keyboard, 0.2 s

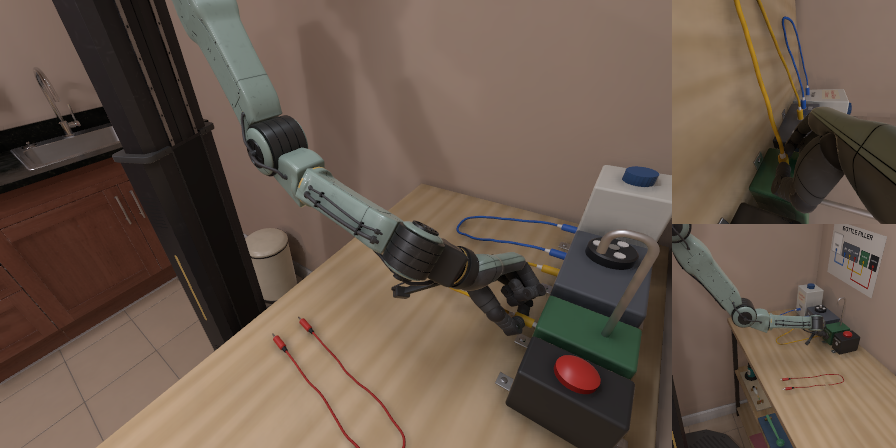R 282 472 361, 57 68 -47, 64 0 77, 2, tips 23 41 129, 24 70 131, 8 54 75, -14 51 67. Base. Camera 520, -5 56 83, 100 9 0

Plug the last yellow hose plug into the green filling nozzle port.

> d4 s3 x2
